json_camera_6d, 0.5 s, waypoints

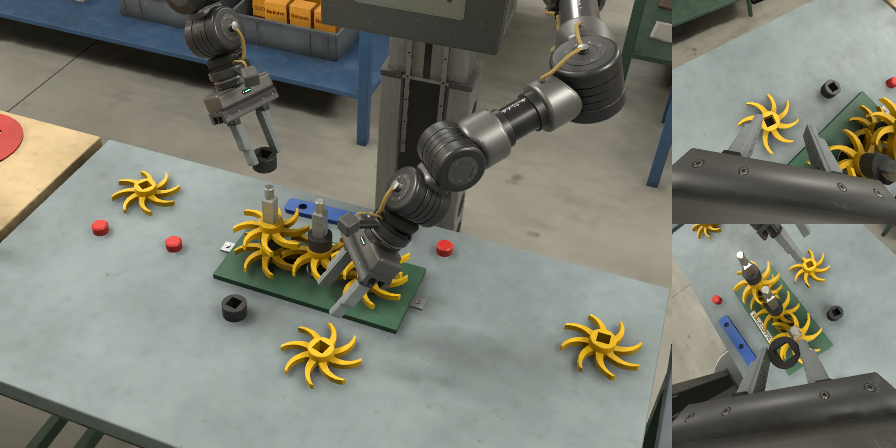R -122 -120 1471, 35 89 30, -71 46 -53, 40. L -5 108 1359, -59 71 38, -28 -63 73, 57. Base. Camera 1932, 1 -76 -65
{"right": {"position": [-0.122, -0.120, 1.471], "rotation": [0.609, 0.028, -0.793, -0.714, 0.456, -0.532], "gripper": 0.040}, "left": {"position": [-0.005, 0.108, 1.359], "rotation": [-0.754, -0.325, -0.570, -0.279, -0.628, 0.727], "gripper": 0.057}, "base": [0.000, 0.000, 0.000]}

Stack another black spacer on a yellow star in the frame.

{"right": {"position": [-0.114, -0.093, 1.445], "rotation": [0.606, 0.028, -0.795, -0.717, 0.453, -0.530], "gripper": 0.031}, "left": {"position": [-0.020, 0.154, 1.362], "rotation": [-0.750, -0.317, -0.580, -0.297, -0.623, 0.724], "gripper": 0.057}, "base": [0.000, 0.000, 0.000]}
